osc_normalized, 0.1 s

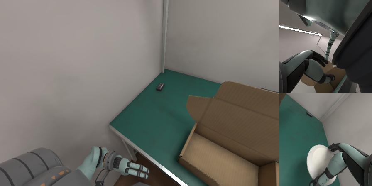R 641 -298 918, 11 5 -99, 69 71 11, 81, tips 13 -15 101, 18 99 98, 3 97 101. L 207 119 846, 28 -85 -44, -14 41 -90, 35, tips 12 -15 105, 18 -63 105, 3 -63 105. Base. Head 34 35. Camera 167 49 1312, 56 46 -69, 54 -83 -11

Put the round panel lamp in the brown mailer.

[-0.086, -0.019, 0.119, 0.083, -0.072, 0.017, -0.99, 0.000, 0.000, 0.000, 0.000, 0.000, 0.000, 0.000, 0.000, 0.000, 0.000, 0.000, 0.000, 0.000, 0.000, 0.000, 0.11, 0.000, 0.000, 0.000, 0.000, 0.000, 0.000, 0.000, 0.000, 0.000, 0.000, 0.000, 0.000, 0.000, 0.000]
